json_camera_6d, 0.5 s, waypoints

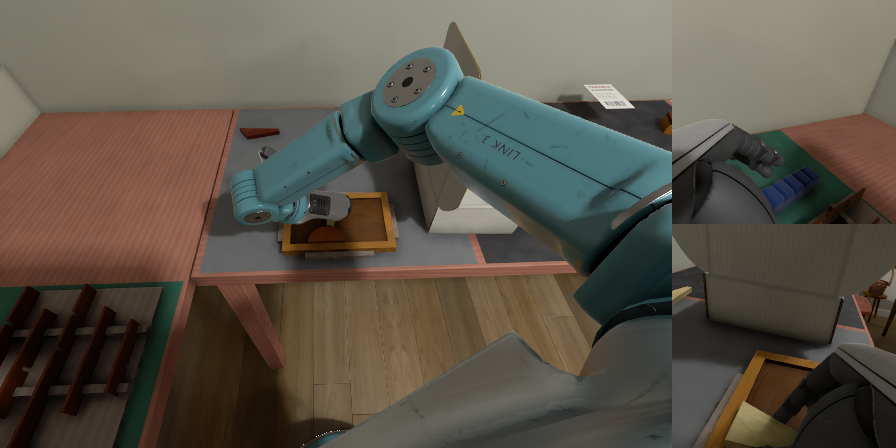R -7 -32 683, 7 7 99, 99 8 -7, 13, tips 18 27 125, 15 66 126, 7 43 67. L -507 247 307, 25 -27 93, 95 24 -19, 96, tips 15 12 123, 21 -106 124, 4 -106 125. Base. Head -27 53. Camera 553, 0 -61 -79
{"right": {"position": [-0.007, -0.032, 0.683], "rotation": [0.089, -0.994, 0.068, 0.994, 0.084, -0.074], "gripper": 0.013, "thumb": [0.018, 0.027, 0.125], "index": [0.015, 0.066, 0.126], "middle": [0.007, 0.043, 0.067]}, "left": {"position": [-0.507, 0.247, 0.307], "rotation": [0.174, -0.931, -0.320, 0.952, 0.242, -0.186], "gripper": 0.096, "thumb": [0.015, 0.012, 0.123], "index": [0.021, -0.106, 0.124], "middle": [0.004, -0.106, 0.125]}, "base": [0.000, 0.000, 0.000], "head": [-0.476, 0.919]}

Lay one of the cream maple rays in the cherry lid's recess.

{"right": {"position": [-0.006, -0.028, 0.687], "rotation": [0.084, -0.996, 0.027, 0.994, 0.081, -0.077], "gripper": 0.018, "thumb": [0.018, 0.024, 0.125], "index": [0.015, 0.069, 0.126], "middle": [0.006, 0.044, 0.067]}, "left": {"position": [-0.507, 0.247, 0.308], "rotation": [0.168, -0.930, -0.326, 0.955, 0.236, -0.182], "gripper": 0.096, "thumb": [0.015, 0.012, 0.123], "index": [0.021, -0.106, 0.124], "middle": [0.004, -0.106, 0.125]}, "base": [0.000, 0.000, 0.000], "head": [-0.476, 0.919]}
